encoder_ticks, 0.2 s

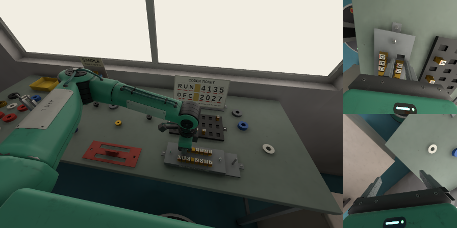R joints 100 90 -82 110 -84 106 -124, 429 -549 231, -1 -1 -100, 58 81 -1, 110. L joints 87 21 -100 115 82 -81 4, 443 7 39, 1 1 -100, 100 -1 1, 30. Torso joints 621. Base. Camera 134 11 564, 69 12 -72, 17 -99 0
3180,3077,1111,3299,1088,3258,636,110,3040,2283,907,3356,2982,1123,2098,30,621,0,0,2048

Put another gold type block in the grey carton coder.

3180,3078,1111,3299,1088,3258,636,110,3055,2285,924,3358,3004,1110,2095,30,621,0,0,2048
